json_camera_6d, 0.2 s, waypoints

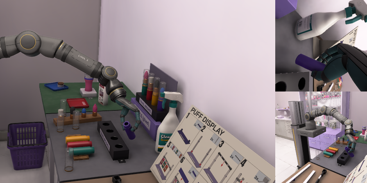R -32 135 1228, -10 99 -12, 93 6 -36, 23, tips 13 21 104, 18 56 105, 3 57 105. Base. Camera 623, 9 -94 -32
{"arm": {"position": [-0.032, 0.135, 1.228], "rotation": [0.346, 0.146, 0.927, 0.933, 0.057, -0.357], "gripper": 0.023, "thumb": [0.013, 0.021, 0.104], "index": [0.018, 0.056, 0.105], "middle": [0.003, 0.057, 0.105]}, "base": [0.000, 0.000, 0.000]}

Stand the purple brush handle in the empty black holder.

{"arm": {"position": [-0.045, 0.131, 1.214], "rotation": [0.227, 0.349, 0.909, 0.962, 0.066, -0.266], "gripper": 0.008, "thumb": [0.014, 0.032, 0.102], "index": [0.017, 0.048, 0.103], "middle": [0.003, 0.054, 0.104]}, "base": [0.000, 0.000, 0.000]}
